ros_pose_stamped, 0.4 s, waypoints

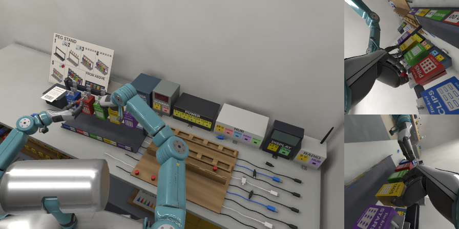R 679 17 177, 40 -9 -91, 32 95 5, 48, tips 15 15 125, 21 77 126, 4 78 125. L 697 177 195, 94 -34 3, 35 93 -11, 9, tips 15 -34 124, 21 -59 125, 3 -59 124. Base. Camera -123 -229 948, 72 -2 -70, 1 -100 5
right_pose: {position: {x: 0.6792, y: 0.0166, z: 0.1772}, orientation: {x: 0.161, y: 0.964, z: -0.012, w: 0.212}}
right_gripper: {position: 0.0475}
right_thumb: {thumb_x: 0.0155, thumb_y: 0.0150, thumb_z: 0.1248}
right_index: {index_x: 0.0212, index_y: 0.0774, index_z: 0.1257}
right_middle: {middle_x: 0.0040, middle_y: 0.0777, middle_z: 0.1255}
left_pose: {position: {x: 0.6973, y: 0.1770, z: 0.1951}, orientation: {x: 0.084, y: 0.690, z: -0.164, w: 0.700}}
left_gripper: {position: 0.0092}
left_thumb: {thumb_x: 0.0150, thumb_y: -0.0344, thumb_z: 0.1241}
left_index: {index_x: 0.0214, index_y: -0.0585, index_z: 0.1249}
left_middle: {middle_x: 0.0035, middle_y: -0.0587, middle_z: 0.1244}
base: {forward: 0.0000, left: 0.0000, turn_left: 0.000}

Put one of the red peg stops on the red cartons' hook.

right_pose: {position: {x: 0.6792, y: 0.0166, z: 0.1773}, orientation: {x: 0.161, y: 0.964, z: -0.012, w: 0.212}}
right_gripper: {position: 0.0329}
right_thumb: {thumb_x: 0.0161, thumb_y: 0.0238, thumb_z: 0.1241}
right_index: {index_x: 0.0210, index_y: 0.0718, index_z: 0.1247}
right_middle: {middle_x: 0.0041, middle_y: 0.0743, middle_z: 0.1243}
left_pose: {position: {x: 0.7035, y: 0.1757, z: 0.1946}, orientation: {x: 0.085, y: 0.686, z: -0.163, w: 0.704}}
left_gripper: {position: 0.0000}
left_thumb: {thumb_x: 0.0164, thumb_y: -0.0435, thumb_z: 0.1216}
left_index: {index_x: 0.0204, index_y: -0.0522, index_z: 0.1226}
left_middle: {middle_x: 0.0039, middle_y: -0.0558, middle_z: 0.1233}
base: {forward: 0.0000, left: -0.0001, turn_left: 0.000}
